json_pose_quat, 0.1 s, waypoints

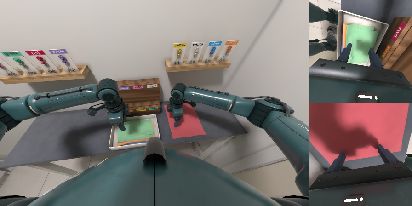R 461 -115 22, 0 -2 -100, -99 -13 1, 96. L 371 151 109, 1 -1 -100, 99 15 1, 51. Base. Head 0 48. Camera 108 0 542, 67 0 -74, 0 -100 0
{"right": {"position": [0.461, -0.115, 0.022], "rotation": [0.010, 0.751, -0.660, 0.006], "gripper": 0.096}, "left": {"position": [0.371, 0.151, 0.109], "rotation": [0.008, 0.653, 0.757, 0.002], "gripper": 0.051}, "base": [0.000, 0.000, 0.000], "head": [0.000, 0.836]}

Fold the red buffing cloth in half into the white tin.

{"right": {"position": [0.461, -0.119, 0.029], "rotation": [0.024, 0.750, -0.661, 0.019], "gripper": 0.095}, "left": {"position": [0.379, 0.136, 0.108], "rotation": [0.011, 0.653, 0.757, 0.000]}, "head": [-0.001, 0.833]}
